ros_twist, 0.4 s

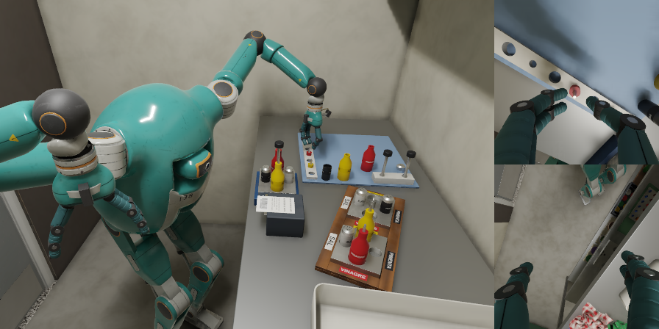R 270 -387 286, 0 0 -100, 50 87 0, 126, tips 0 -75 146, 12 74 147, -12 74 147. L 302 527 73, 1 1 -100, 85 -53 0, 27, tips 0 23 146, 12 -21 147, -12 -22 146. Base. Camera 726 -614 707, -46 72 -53, 84 54 0

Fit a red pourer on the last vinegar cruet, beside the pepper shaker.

right_twist: {linear: {x: 0.000, y: 0.000, z: 0.000}, angular: {x: 0.00, y: 0.00, z: 0.00}}
right_gripper: {position: 0.126}
right_thumb: {thumb_x: 0.000, thumb_y: 0.000, thumb_z: 0.000}
right_index: {index_x: 0.000, index_y: 0.000, index_z: 0.000}
right_middle: {middle_x: 0.000, middle_y: 0.000, middle_z: 0.000}
left_twist: {linear: {x: -0.002, y: 0.002, z: -0.013}, angular: {x: 0.00, y: 0.00, z: 0.00}}
left_gripper: {position: 0.027}
left_thumb: {thumb_x: 0.000, thumb_y: 0.000, thumb_z: 0.000}
left_index: {index_x: 0.000, index_y: 0.000, index_z: 0.000}
left_middle: {middle_x: 0.000, middle_y: 0.000, middle_z: 0.000}
cmd_vel: {linear: {x: 0.000, y: 0.000}, angular: {z: 0.000}}
